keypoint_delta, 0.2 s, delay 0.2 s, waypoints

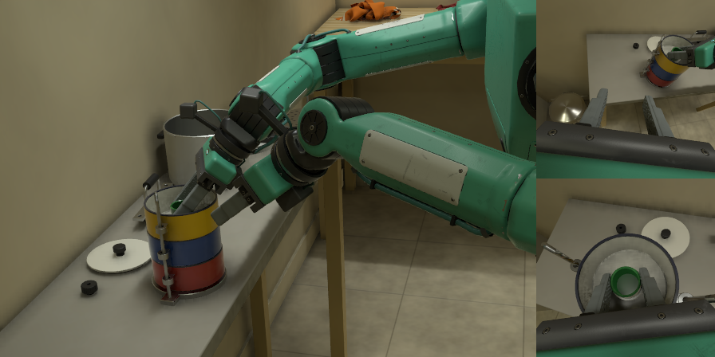R -185 562 1209, -67 74 -8, -11 0 99, 39. L -74 441 941, -64 64 43, 55 -1 83, 50. Base. Camera 704, -3 39 92, 100 7 0

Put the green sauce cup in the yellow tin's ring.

R499500500503501484499501514 L499499500501502500500501501 B500500500
